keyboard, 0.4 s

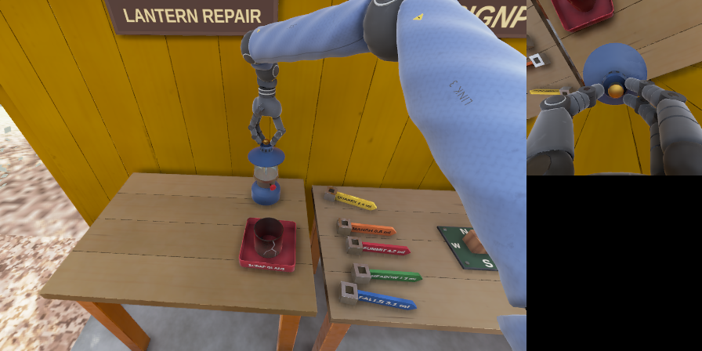R 14 486 828, 1 100 0, -88 1 47, 33, tips 0 -29 177, 15 27 178, -15 27 178. Camera 800, 0 63 78, 100 0 0

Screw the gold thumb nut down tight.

> d1 r1 w3 q45 x1
